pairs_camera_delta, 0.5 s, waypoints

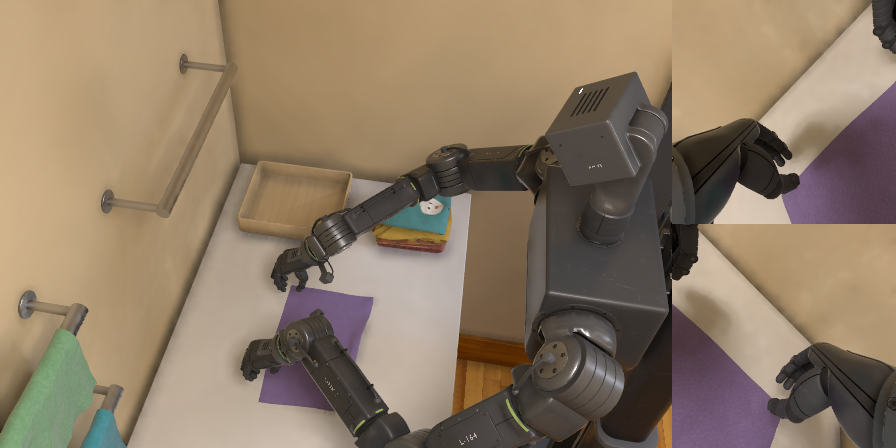R -99 139 1577, 0 67 74, -99 -10 9, 20, tips 12 23 105, 18 56 105, 3 56 106, -10 56 102, -24 58 91. L -142 291 1443, -2 67 74, 97 21 -16, 18, tips 12 -24 104, 17 -55 105, 3 -55 106, -10 -56 102, -23 -57 92. Base. Camera 2121, 0 -67 -75

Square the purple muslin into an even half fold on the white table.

R: position x=-8 y=+10 z=+12 rotation rx=+0.2 ry=+0.3 rz=+0.7 grip=+1 thumb thumb_x=+0 thumb_y=+0 thumb_z=+0 index index_x=+0 index_y=+0 index_z=+0 middle middle_x=+0 middle_y=+0 middle_z=+0 ring ring_x=+0 ring_y=+0 ring_z=+0 little little_x=+0 little_y=+0 little_z=+0 | L: position x=-7 y=+7 z=+13 rotation rx=+0.0 ry=+0.1 rz=-1.4 grip=+1 thumb thumb_x=+0 thumb_y=+0 thumb_z=+0 index index_x=+0 index_y=+0 index_z=+0 middle middle_x=+0 middle_y=+1 middle_z=-1 ring ring_x=+0 ring_y=-1 ring_z=+0 little little_x=+0 little_y=+0 little_z=+0 | base forward=+0 left=+0 turn_left=+0.0
